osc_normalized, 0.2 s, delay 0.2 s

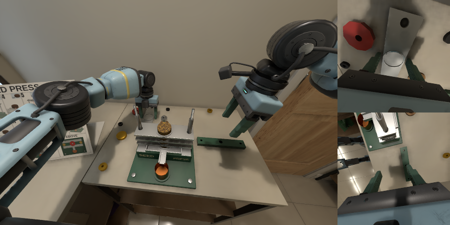R 445 -157 201, 0 17 -99, 100 -1 0, 68. L 640 159 14, -17 0 -99, -1 -100 0, 69. Base. Head 5 42. Camera 200 7 450, 74 7 -67, 9 -100 0

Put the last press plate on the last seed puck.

[0.000, 0.000, 0.000, 0.000, 0.000, 0.000, -0.24, 0.000, 0.000, 0.039, 0.000, 0.000, 0.000, 0.22, 0.000, 0.000, 0.000, 0.000, 0.000]
